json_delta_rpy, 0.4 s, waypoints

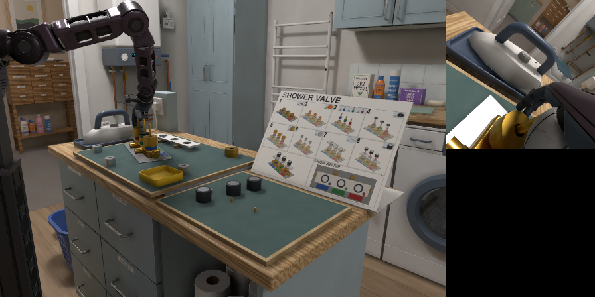R 320 -466 89, 0 0 -100, 96 27 0, 59, tips 13 3 104, 20 75 105, 6 75 105, -9 34 52, -19 33 48. Base. Camera -1058 -428 372, 93 -26 -27, -27 -96 0

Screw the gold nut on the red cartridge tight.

{"arm": {"position": {"x": 1.0, "y": 0.2, "z": -0.5}, "rotation": {"roll": 0.0, "pitch": -0.3, "yaw": 36.6}, "thumb": {"thumb_x": 0.1, "thumb_y": 0.2, "thumb_z": 0.0}, "index": {"index_x": 0.3, "index_y": 0.8, "index_z": 0.0}, "middle": {"middle_x": 0.0, "middle_y": -0.3, "middle_z": 0.0}, "ring": {"ring_x": 0.0, "ring_y": -0.1, "ring_z": 2.9}, "little": {"little_x": 0.8, "little_y": 0.0, "little_z": 1.3}}, "base": {"forward": -0.1, "left": -0.1, "turn_left": 0.0}}
